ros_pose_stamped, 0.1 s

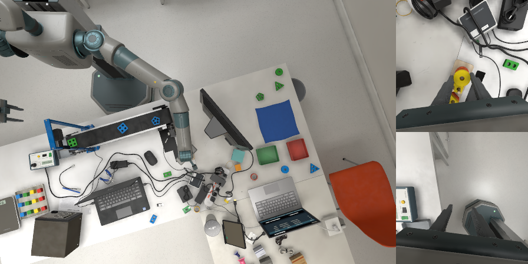R 393 -363 148, 0 0 -100, -100 -8 0, 59. L 606 679 71, 1 -2 -100, 71 -70 2, 50. Base. Camera 578 756 1462, -9 -1 -100, -3 100 -1
right_pose: {position: {x: 0.3929, y: -0.3632, z: 0.1484}, orientation: {x: 0.736, y: -0.677, z: 0.000, w: 0.002}}
right_gripper: {position: 0.0588}
left_pose: {position: {x: 0.6057, y: 0.6793, z: 0.0705}, orientation: {x: 0.923, y: 0.385, z: 0.002, w: 0.009}}
left_gripper: {position: 0.0501}
base: {forward: 0.0000, left: 0.0000, turn_left: 0.000}

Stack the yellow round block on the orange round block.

right_pose: {position: {x: 0.3929, y: -0.3630, z: 0.1484}, orientation: {x: 0.736, y: -0.677, z: 0.000, w: 0.001}}
left_pose: {position: {x: 0.6056, y: 0.6788, z: 0.0631}, orientation: {x: 0.923, y: 0.385, z: 0.002, w: 0.009}}
left_gripper: {position: 0.0401}
base: {forward: 0.0000, left: 0.0001, turn_left: 0.000}
